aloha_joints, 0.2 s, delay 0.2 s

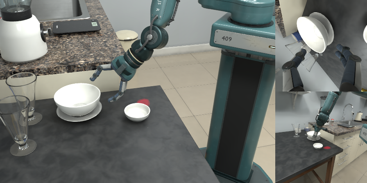R joints 95 -87 58 101 -105 33 -10, 456 -322 111, 36 -59 -73, -5 77 -64, 72, tips 0 -44 123, 10 43 124, -10 42 124. Torso joints 759. Camera 1064 180 565, -73 -45 -51, -53 85 0
[1.661, -1.513, 1.004, 1.761, -1.831, 0.580, -0.177, 0.68, 0.000, -0.044, 0.123, 0.010, 0.043, 0.124, -0.010, 0.042, 0.124, 0.759]

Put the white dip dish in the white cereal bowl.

[1.638, -1.554, 0.865, 1.870, -1.590, 0.550, -0.071, 0.99, 0.000, -0.060, 0.122, 0.010, 0.058, 0.123, -0.010, 0.059, 0.123, 0.759]
